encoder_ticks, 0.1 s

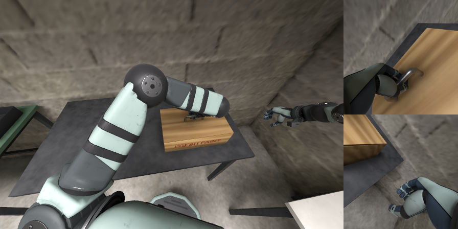R joints 128 53 37 79 33 -22 -78, 595 -379 154, 1 -1 -100, 92 40 1, 30, tips 13 18 104, 18 61 105, 3 60 105, -11 61 102. L joints 126 -14 51 84 66 -8 28, 538 -11 140, -2 0 -100, -90 -44 2, 0, tips 12 -35 104, 19 -45 105, 3 -39 104, -11 -44 102. Torso joints 693. Base. Camera 130 16 623, 63 16 -76, 25 -97 0
3505,2650,2467,2942,2419,1794,1161,30,13,18,104,18,61,105,3,60,105,-11,61,102,3478,1894,2634,3001,2801,1952,2368,0,12,-35,104,19,-45,105,3,-39,104,-11,-44,102,693,0,0,2048

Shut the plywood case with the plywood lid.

3505,2650,2467,2942,2419,1794,1161,31,13,17,104,18,61,105,3,60,105,-11,61,102,3479,1894,2634,3000,2802,1951,2367,4,11,-28,104,19,-51,105,2,-47,104,-11,-51,102,693,0,0,2048
